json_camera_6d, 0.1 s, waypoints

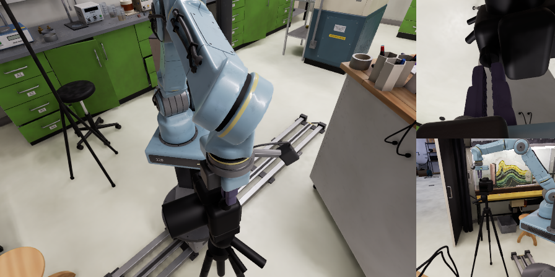R 37 100 408, 5 74 67, -38 -61 70, 7. Base. Camera 1565, -6 -74 -67
{"arm": {"position": [0.037, 0.100, 0.408], "rotation": [-0.923, 0.292, -0.251, -0.382, -0.605, 0.699], "gripper": 0.007}, "base": [0.000, 0.000, 0.000]}

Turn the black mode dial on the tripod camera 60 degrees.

{"arm": {"position": [0.036, 0.101, 0.412], "rotation": [-0.917, 0.303, -0.260, -0.396, -0.606, 0.690], "gripper": 0.008}, "base": [0.000, 0.000, 0.000]}
